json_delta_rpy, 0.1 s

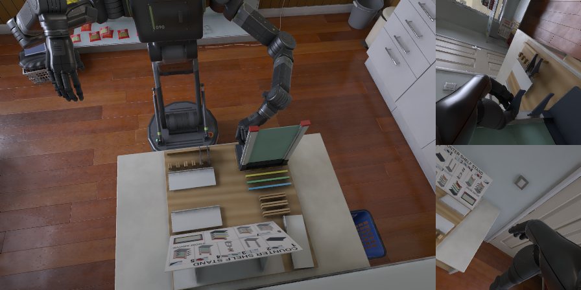R 473 -281 1316, 0 0 -100, 100 0 0, 96, tips 15 -12 123, 21 106 124, 4 106 125, -13 107 122, -28 104 102. L 570 255 998, 49 -8 -87, 3 100 -8, 4, tips 15 -37 124, 25 -56 126, 7 -57 125, -10 -43 56, -22 -42 51. Base. Camera 1096 19 1981, -47 11 -88, 15 99 4

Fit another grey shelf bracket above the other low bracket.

{"right": {"position": {"x": -0.5, "y": 0.0, "z": 0.2}}, "left": {"position": {"x": -0.3, "y": 0.0, "z": 0.2}, "grip": 0.13, "thumb": {"thumb_x": -0.1, "thumb_y": -1.4, "thumb_z": 0.0}, "ring": {"ring_x": 0.0, "ring_y": 1.0, "ring_z": 4.0}}}
